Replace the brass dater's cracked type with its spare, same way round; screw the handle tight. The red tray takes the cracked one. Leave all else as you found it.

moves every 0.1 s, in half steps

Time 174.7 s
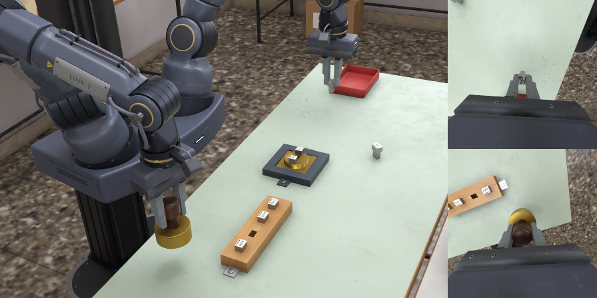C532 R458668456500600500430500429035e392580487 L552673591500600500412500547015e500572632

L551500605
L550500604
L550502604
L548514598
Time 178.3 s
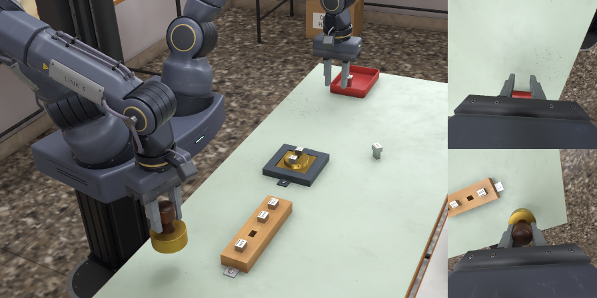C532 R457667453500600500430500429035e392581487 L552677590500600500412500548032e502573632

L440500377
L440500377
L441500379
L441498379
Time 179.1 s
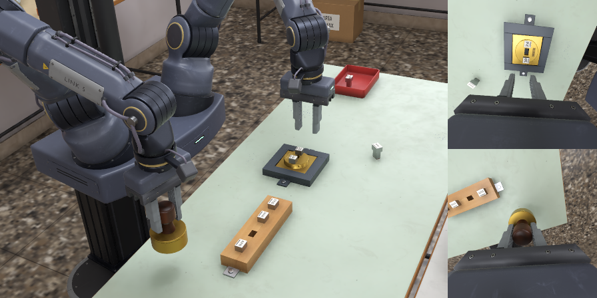C532 R457667453500600500430500429035e392581487 L528677538500600501413500549032e509577604

L441498379
L441498379
L441498379
L441500379498502501500
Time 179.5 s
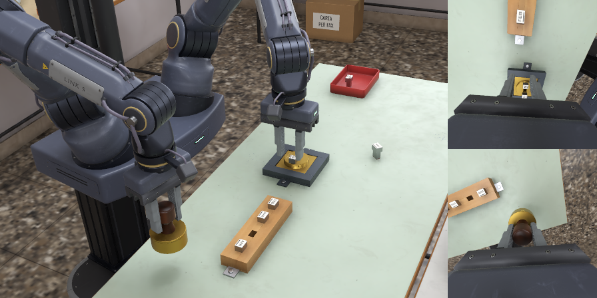C532 R457667453500600500430500429035e391581487 L515677512500600501413500549032e507583584

L441498379
R499498503 L441500379
L448500393
L457502413
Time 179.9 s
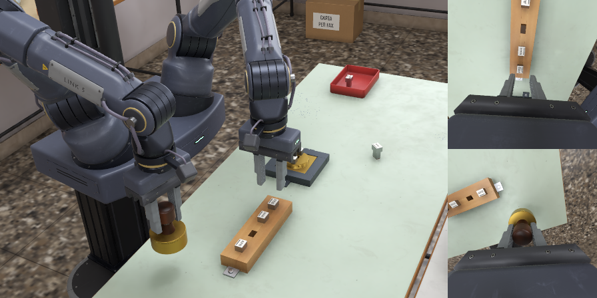C532 R456668453500600500430500429035e391581487 L504677488500600501413499550032e500594564

L470502441
L484504465
L492506481
L493508486
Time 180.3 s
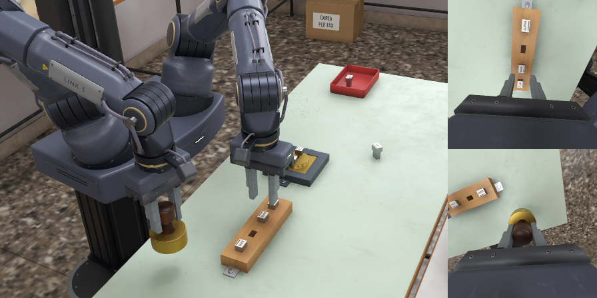C532 R457668453500600500430500429035e391581487 L500678480500600501413499550032e496600556

L494510492
L498512497
L500516500
L499514503
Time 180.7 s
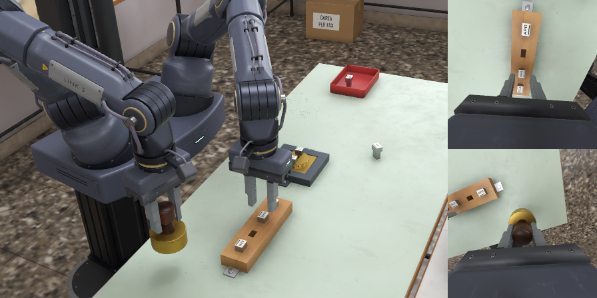C532 R457668453500600500430500429035e391581487 L500682479500600501413499550032e496602555

L499508503
hold
hold
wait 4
L501506502
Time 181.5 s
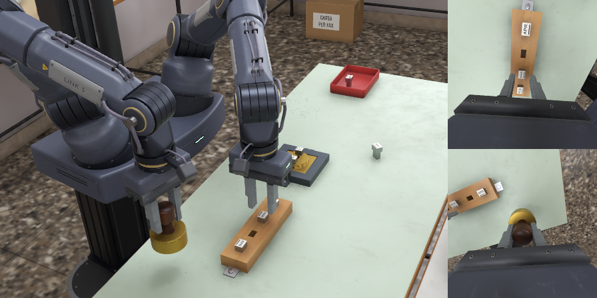C532 R457668453500600500430500429035e391581487 L500682479500600501413500550032e496603554

L500514500
L500520500
L500520500
L501518502
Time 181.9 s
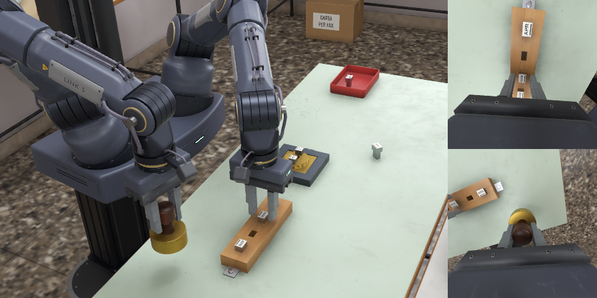C532 R457668453500600500430500429035e391581487 L500687478500600501413499550032e496605553

L499514503
L499508503
hold
hold
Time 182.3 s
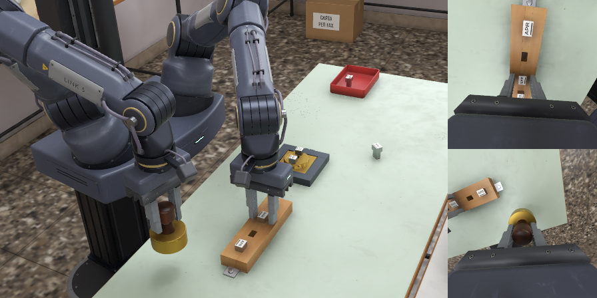C532 R457668453500600500430500429035e392581487 L500688478500600501413500550032e496605553

L499498503499500498468
hold
hold
hold
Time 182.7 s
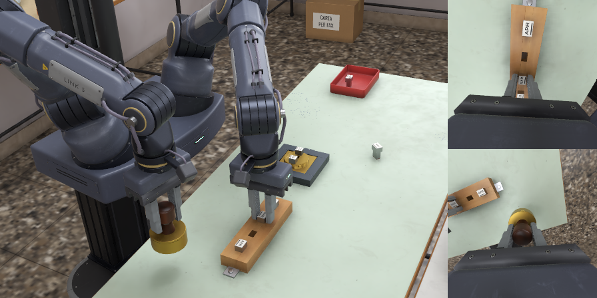C532 R457668453500600500430500429035e391581487 L500688478501600500413500550016e496605553

hold
hold
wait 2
L499484503
L499468503
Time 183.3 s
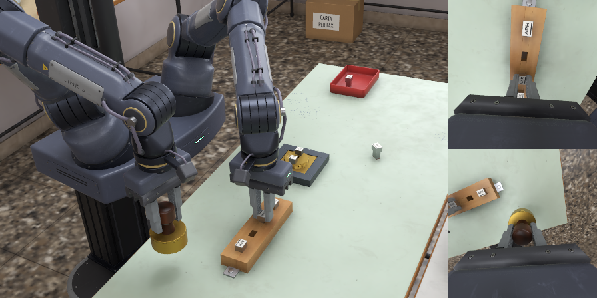C532 R457668453500600500430500429035e392581487 L500687479501600500413500550015e496605553

L499452503
L502442506
L509446525
L519460547
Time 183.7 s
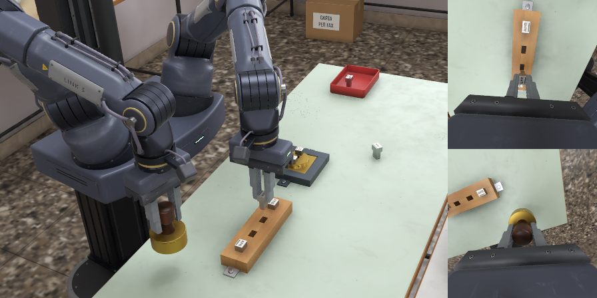C532 R456668453500600500430500429035e391581487 L501676482501600500413501550015e496600557

L530478574
L538488593501498502500
L543496604
L544498605
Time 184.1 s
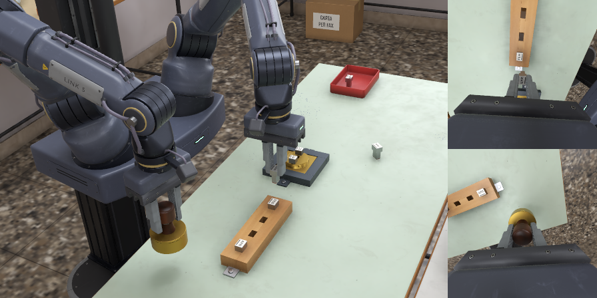C532 R457668453500600500430500429035e392581487 L509674500500600500413500549015e502589571

L541498605
L540498603500498500500
L539498599
L537500591
